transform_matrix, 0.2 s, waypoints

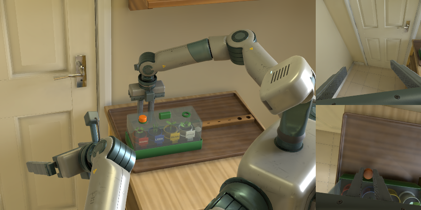R 727 -333 69, 6 -5 -100, -59 -81 0, 26. L 483 345 442, 82 -18 -54, -25 -97 -6, 128. Base. Camera -250 1006 1248, 47 -69 -56, -81 -59 5
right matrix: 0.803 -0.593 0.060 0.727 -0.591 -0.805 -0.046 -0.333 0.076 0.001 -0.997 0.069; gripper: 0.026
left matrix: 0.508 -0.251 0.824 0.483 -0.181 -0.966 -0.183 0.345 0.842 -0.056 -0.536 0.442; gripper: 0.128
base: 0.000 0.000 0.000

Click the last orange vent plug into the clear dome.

right matrix: 0.804 -0.592 0.057 0.720 -0.591 -0.806 -0.047 -0.336 0.074 0.004 -0.997 0.137; gripper: 0.000
left matrix: 0.509 -0.252 0.823 0.483 -0.182 -0.966 -0.183 0.345 0.842 -0.056 -0.537 0.442
